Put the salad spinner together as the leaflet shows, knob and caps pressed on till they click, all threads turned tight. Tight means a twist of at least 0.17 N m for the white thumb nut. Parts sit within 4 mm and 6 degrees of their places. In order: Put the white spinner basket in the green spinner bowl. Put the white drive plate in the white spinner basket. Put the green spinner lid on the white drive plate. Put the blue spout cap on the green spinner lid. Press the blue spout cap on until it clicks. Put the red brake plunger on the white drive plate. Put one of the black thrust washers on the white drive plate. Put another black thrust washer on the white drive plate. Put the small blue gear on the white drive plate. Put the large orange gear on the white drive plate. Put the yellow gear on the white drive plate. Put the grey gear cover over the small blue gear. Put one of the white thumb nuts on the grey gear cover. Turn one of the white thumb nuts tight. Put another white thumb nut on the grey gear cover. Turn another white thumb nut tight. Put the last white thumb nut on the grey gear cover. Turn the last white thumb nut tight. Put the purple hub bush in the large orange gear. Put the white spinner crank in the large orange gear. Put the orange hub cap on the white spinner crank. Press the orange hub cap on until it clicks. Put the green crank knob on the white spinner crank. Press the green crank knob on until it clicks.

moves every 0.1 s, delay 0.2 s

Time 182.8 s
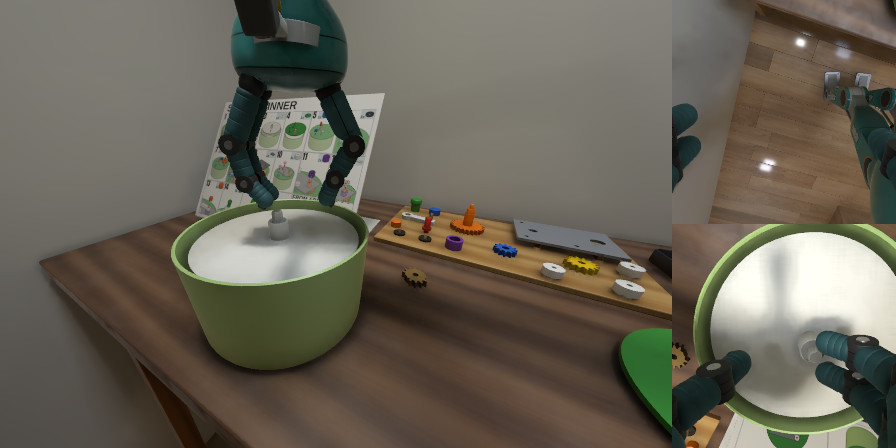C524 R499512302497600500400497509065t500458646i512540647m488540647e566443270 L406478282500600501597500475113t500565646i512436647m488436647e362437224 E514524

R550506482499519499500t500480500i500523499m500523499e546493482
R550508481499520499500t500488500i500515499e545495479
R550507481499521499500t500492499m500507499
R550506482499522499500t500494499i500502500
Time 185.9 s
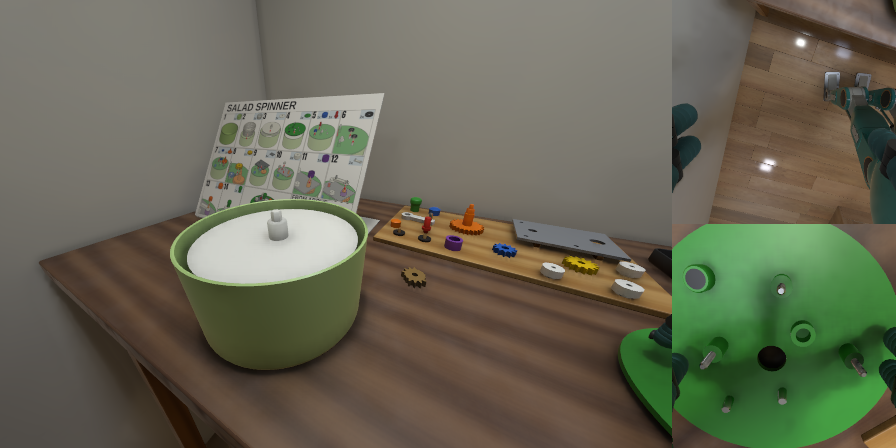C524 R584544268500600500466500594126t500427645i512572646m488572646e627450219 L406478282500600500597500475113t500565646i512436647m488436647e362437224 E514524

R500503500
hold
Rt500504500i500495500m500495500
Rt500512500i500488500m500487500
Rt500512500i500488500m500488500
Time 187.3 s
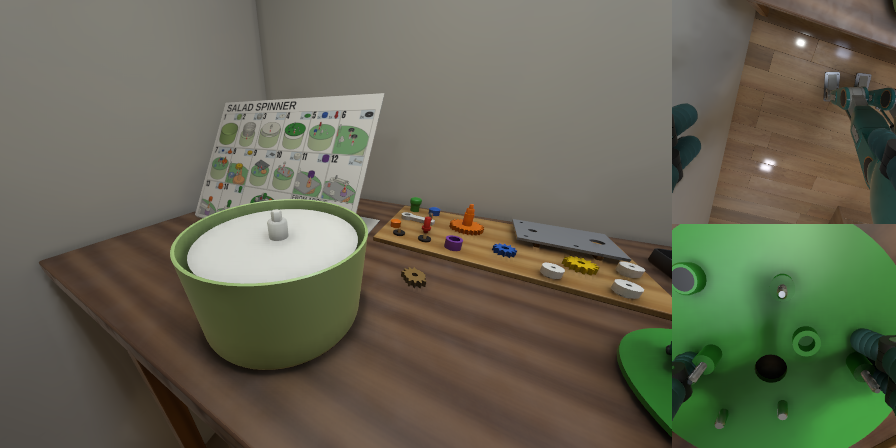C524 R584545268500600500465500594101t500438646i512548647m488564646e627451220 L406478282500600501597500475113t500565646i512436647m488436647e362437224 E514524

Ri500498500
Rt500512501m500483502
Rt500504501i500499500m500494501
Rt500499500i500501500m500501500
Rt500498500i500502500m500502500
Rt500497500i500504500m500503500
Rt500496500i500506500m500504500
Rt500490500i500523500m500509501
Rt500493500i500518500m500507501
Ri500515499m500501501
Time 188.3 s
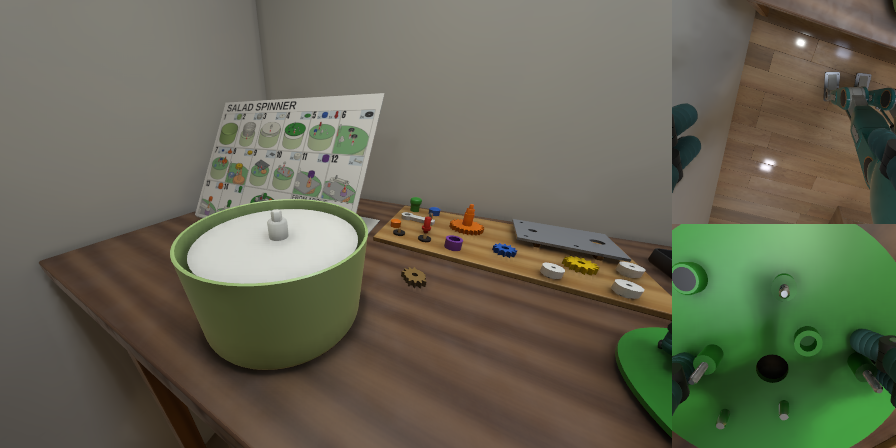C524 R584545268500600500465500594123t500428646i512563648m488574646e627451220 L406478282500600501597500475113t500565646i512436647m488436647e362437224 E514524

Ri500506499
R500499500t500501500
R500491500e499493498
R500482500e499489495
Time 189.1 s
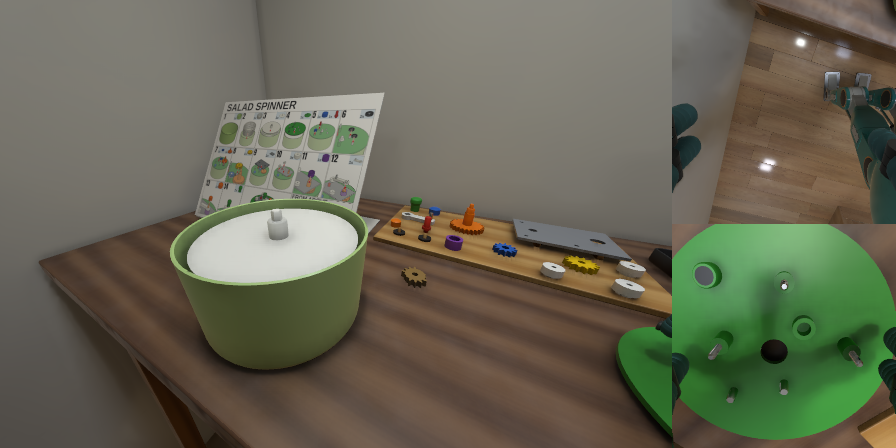C524 R584534269500600500466500594126t500427646i512572647m488572647e627446216 L406477282500600501597500475113t500565646i512436647m488436647e362437224 E514524

R500498500
hold
hold
R499508500
R498517501500501500500
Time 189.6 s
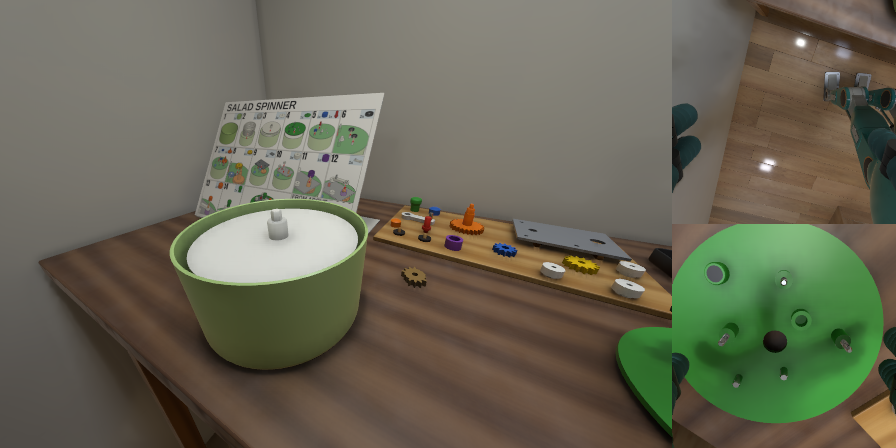C524 R584533268500600500466500594126t500427646i512572647m488572647e627445215 L406477282500600500597500475113t500565646i512436647m488436647e362437224 E514524

R499521501
R500520501
R500518500
R500516499
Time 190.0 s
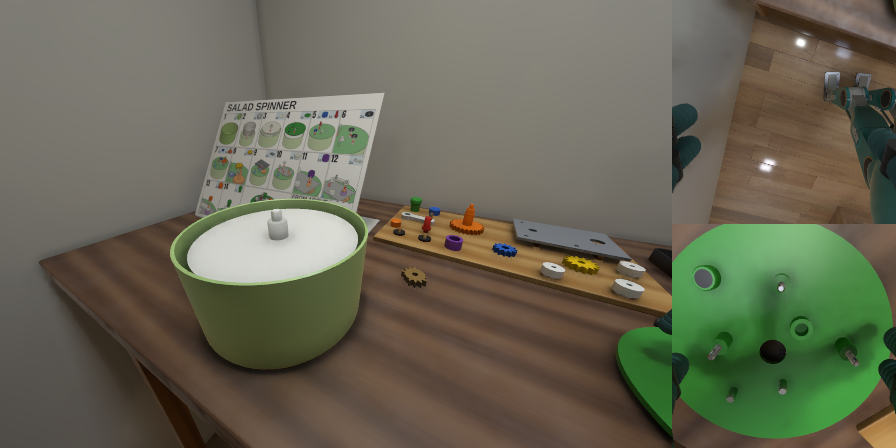C524 R583540269500600500466500594126t500427646i512572647m488572647e627449219 L406477282500600500597500475113t500565646i512436647m488436647e362437224 E514524

R500510500
hold
hold
Rt500504500i500496500m500496500
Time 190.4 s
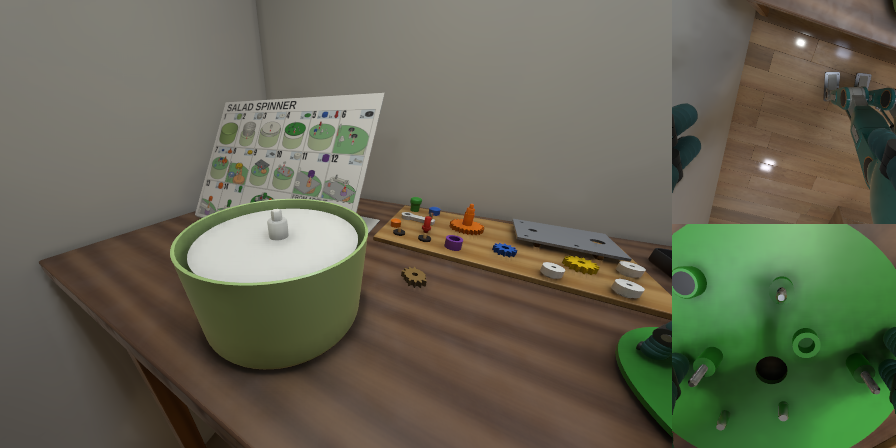C524 R583545269500600500466500594126t500427646i512572647m488572647e627451220 L406477282500600501597500475113t500565646i512436647m488436647e362437224 E514524

Rt500512500i500488500m500489500
Ri500488500m500489500
Rt500509499i500489499m500490499
Rt500498501i500501501m500499501
Rt500505503i500499502m500493503
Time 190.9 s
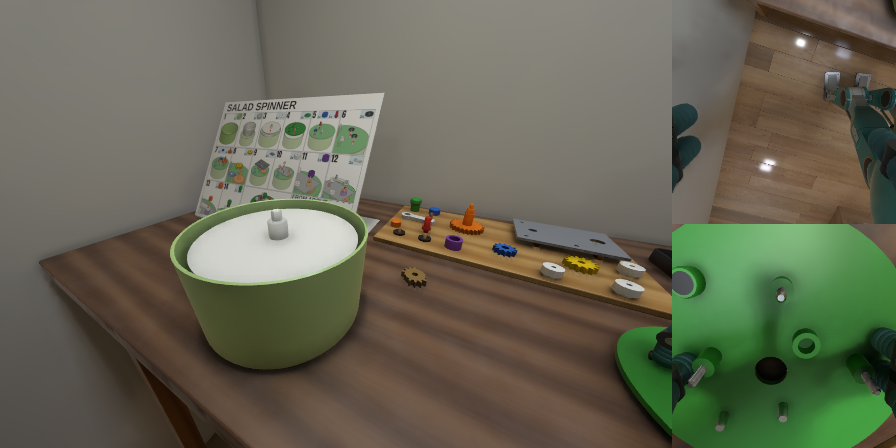C524 R583545269500600500466500594108t500436645i512558647m488564646e627451220 L406477282500600500597500475113t500565646i512436647m488436647e362437224 E514524

Rt500512503i500494502m500489503
Rt500515503i500491502m500488503
Rt500516501i500490500m500485501
Rm500483501
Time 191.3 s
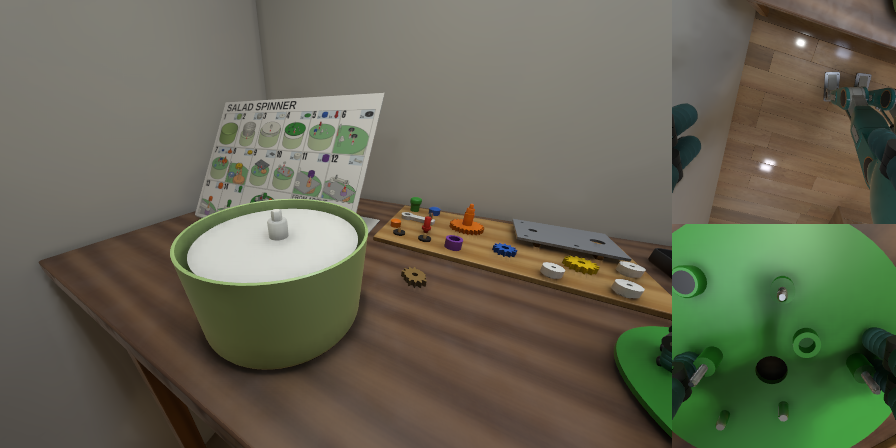C524 R584545269500600500466500594107t500437647i512557648m488564647e627451220 L406477282500600501597500475113t500565646i512436647m488436647e362437224 E514524

Rt500515501i500494500m500482502
Ri500496500m500480502
Rm500481502
R500498500
R499487500
R497474502e499486494
R486466508i500499500m500479502e494484505
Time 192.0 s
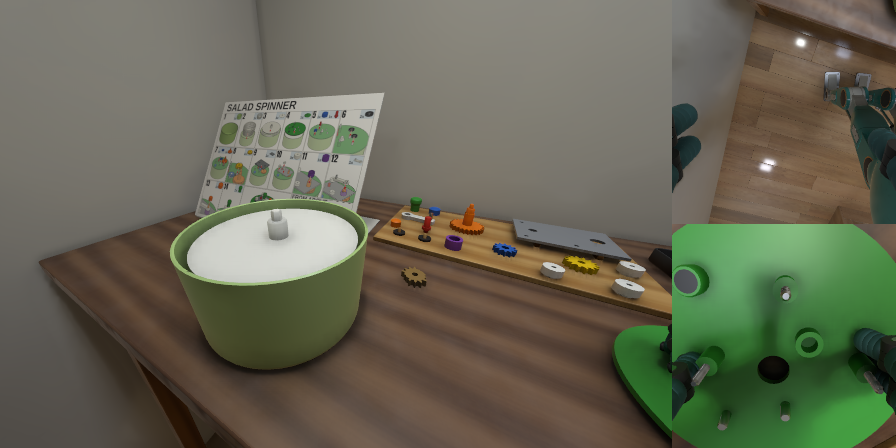C524 R583543269500600500466500594103t500438646i512552648m488565646e627450219 L406477282500600500597500475113t500565646i512436647m488436647e362437224 E514524

R474463515e489484517
R466466520e485486527
R463469523e481487532
R460473523e478490535
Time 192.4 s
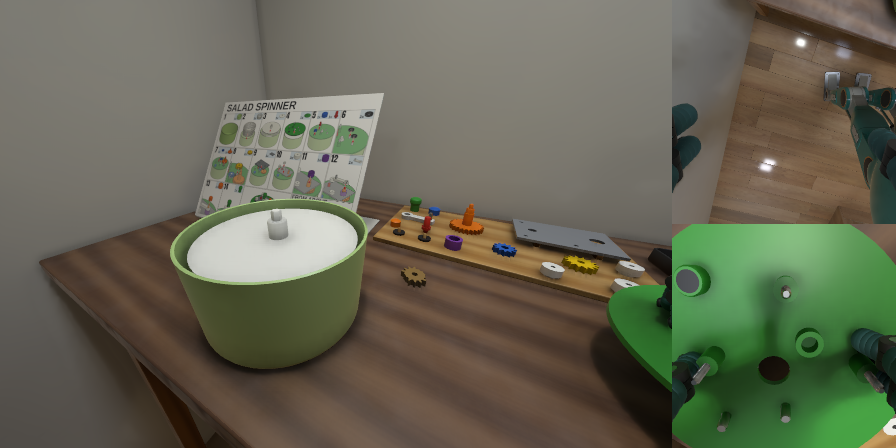C524 R574528275500600501466499594103t500438646i512552648m488565646e623443225 L406477282500600501597500475113t500565646i512436647m488436647e362437224 E514524

R459473524e474488534
R458475523e471487533
R458477523e469489532
R457478523e467490531
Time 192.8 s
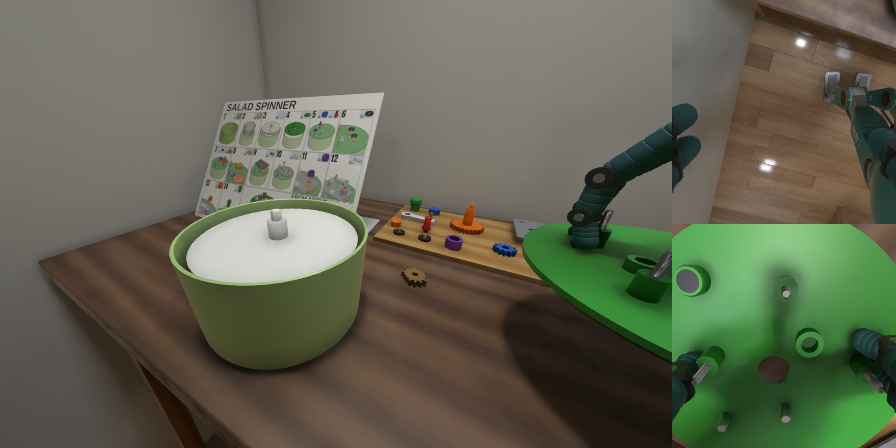C524 R556516285500600500466500594103t500438646i512552648m488565646e611438241 L406478282500600501597500475113t500565646i512436647m488436647e362437224 E514524

R455479521e465491529
R453482519e462493528
R452483517e459493525
R450488515e458496523
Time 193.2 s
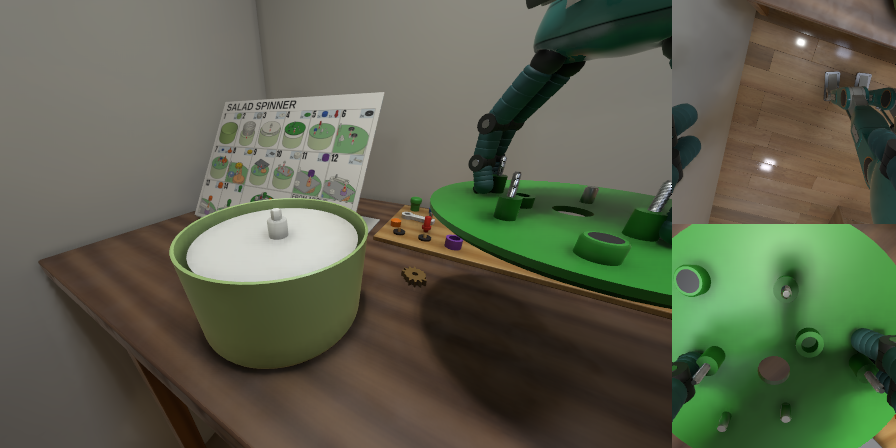C524 R536507295500600500467500594103t500438646i512552648m488565646e596434254 L406477282500600501597500475113t500565646i512436647m488436647e362437224 E514524

R449490514e456497521
R448493512e454499519
R448495510e453500516
R448496509e452502513
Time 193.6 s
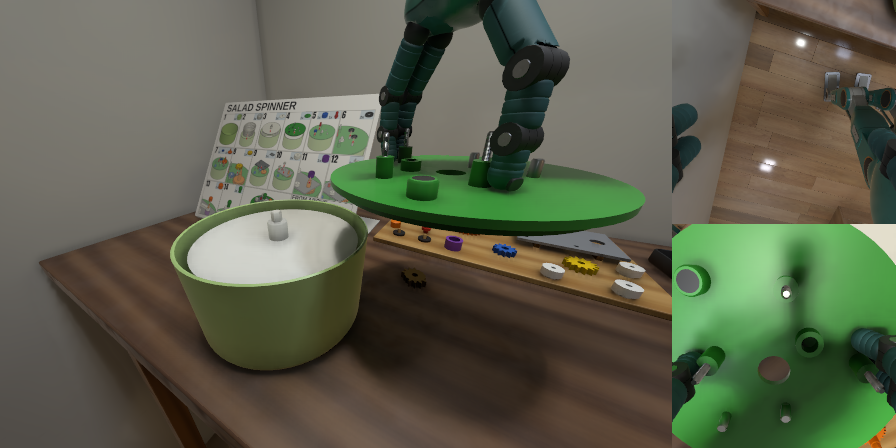C524 R516503301500600500466500594103t500438646i512552648m488565646e576433264 L406478282500600500597500475113t500565646i512436647m488436647e362437224 E514524

R448499508e451505511
R449504508e450508509
R453510508e453513507
R468515506e467514505
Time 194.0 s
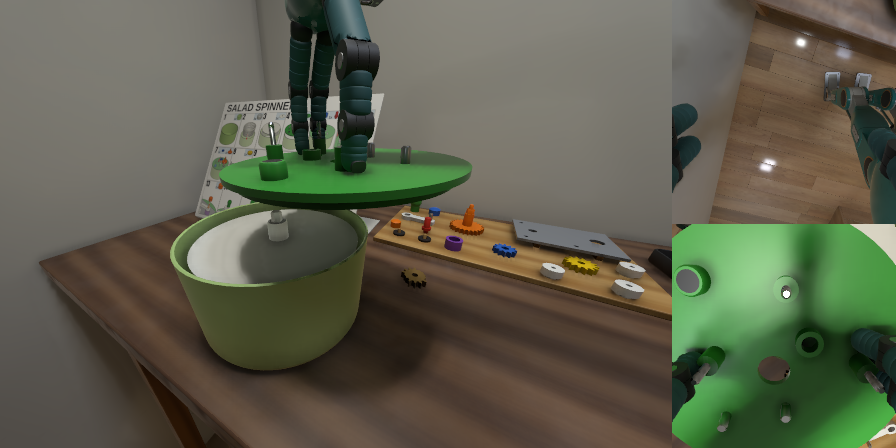C524 R490503306500600500467500594103t500438646i512552648m488565646e554435269 L406478282500600500597500475113t500565646i512436647m488436647e362437224 E514524

R484518503e484511503
R496513501
hold
R500499500
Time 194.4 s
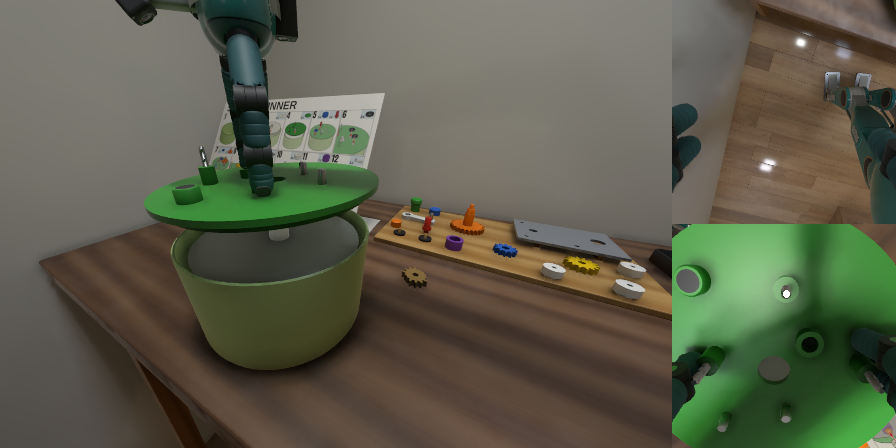C524 R481509307500600500466500594103t500438646i512552648m488565646e544440270 L406477282500600500597500475113t500565646i512436647m488436647e362437224 E514524

Rt500514501m500478502
R500501500
R501505500499500502500
R502510500498499503500
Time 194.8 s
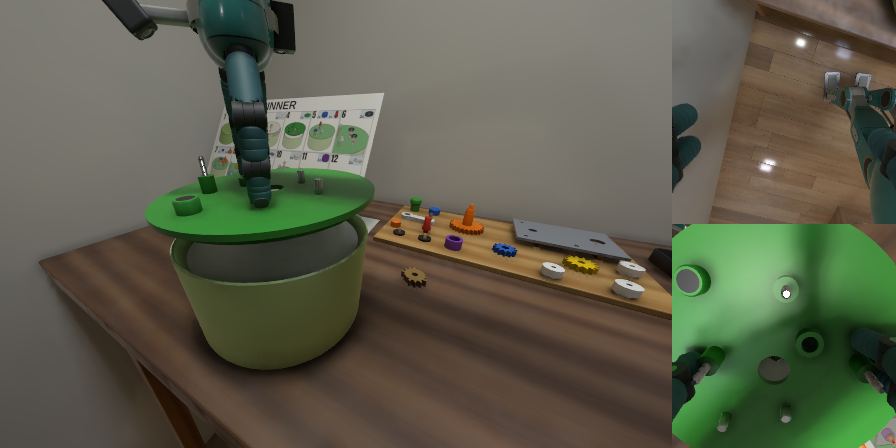C524 R481509308500600500466499594103t500438646i512551648m488565646e545440270 L406477282500600501597500475113t500565646i512436647m488436647e362437224 E514524

R502514500
R501514500499500501500
R500508500
hold
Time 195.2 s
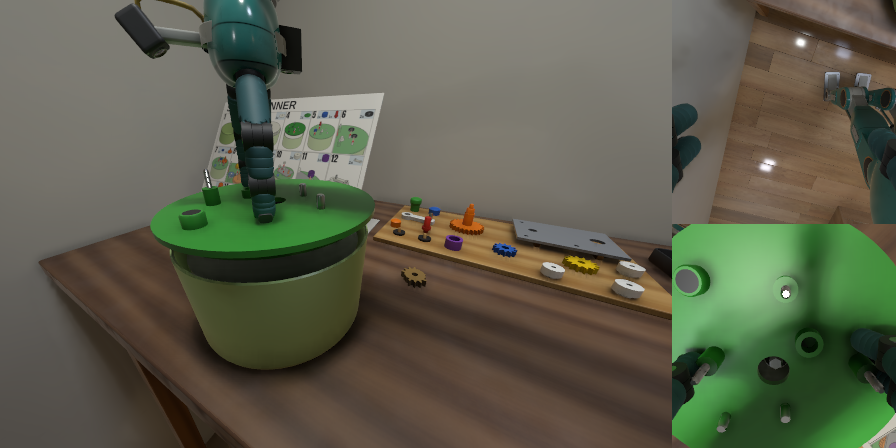C524 R481515307497600498466501594103t500438646i512551648m488565646e546444272 L406477282500600500597500475113t500565646i512436647m488436647e362437224 E514524

hold
R500500501501500500500
R499501501
R500502501
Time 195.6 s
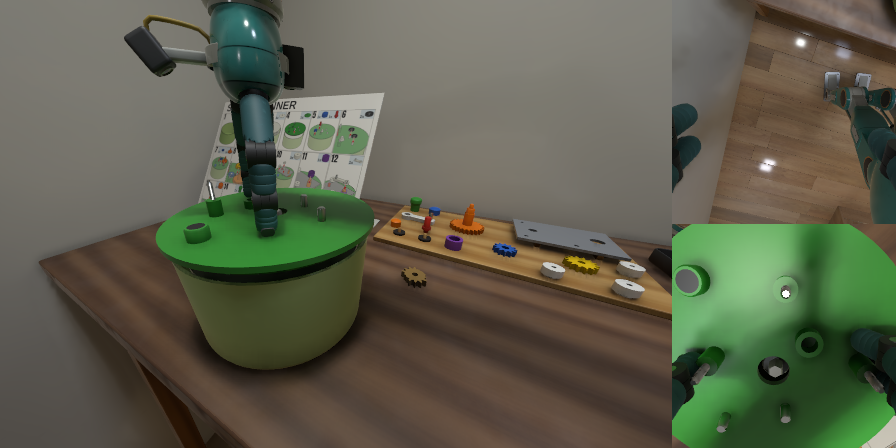C524 R481516308496600499466500594103t500438646i512551648m488565646e547444272 L406477282500600501597500475113t500565646i512436647m488436647e362437224 E514524

R500503500
R500504500
R500504500
R500504500
